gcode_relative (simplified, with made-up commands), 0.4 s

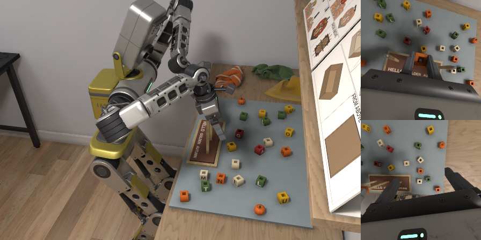R 440 -255 302, 37 8 -93, 21 -98 0, 110. L 376 -9 230, 64 0 -77, 0 -100 0, 29. Base. Camera 538 -1213 1027, -19 78 -59, 98 21 -4

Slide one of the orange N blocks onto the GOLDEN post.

T2 G91 G1 X-0.2 Y-0.1 Z-72.0 A0.0 B0.0 C0.0 S0.0
